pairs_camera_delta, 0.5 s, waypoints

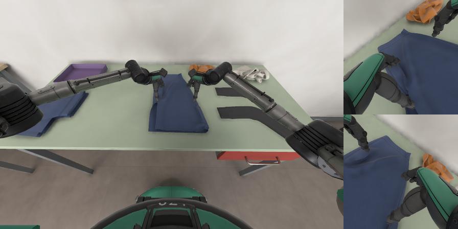R 110 -123 634, -21 60 77, -17 -80 58, 96, tips 15 -12 123, 21 106 124, 4 106 125, -13 107 122, -27 101 104. L -64 -124 634, 20 61 76, -18 79 -59, 96, tips 15 12 123, 21 -106 124, 3 -106 126, -13 -107 122, -28 -104 103. Base. Head 0 46. Camera 1300, 0 -61 -79

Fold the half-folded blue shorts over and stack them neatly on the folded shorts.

R: position x=-8 y=+24 z=+35 rotation rx=+0.1 ry=+0.0 rz=+0.0 thumb thumb_x=+0 thumb_y=+0 thumb_z=+0 index index_x=+0 index_y=+0 index_z=+0 middle middle_x=+0 middle_y=+0 middle_z=+0 ring ring_x=+0 ring_y=+0 ring_z=-1 little little_x=-1 little_y=+3 little_z=-2 | L: position x=+9 y=+25 z=+39 rotation rx=+0.3 ry=-0.1 rz=-0.1 thumb thumb_x=+0 thumb_y=+0 thumb_z=+0 index index_x=+0 index_y=+0 index_z=+0 middle middle_x=+0 middle_y=+0 middle_z=+0 ring ring_x=+0 ring_y=+1 ring_z=+0 little little_x=+0 little_y=-1 little_z=+0 | base forward=+0 left=+0 turn_left=+0.0 | head pan=+0.1 tilt=+0.0
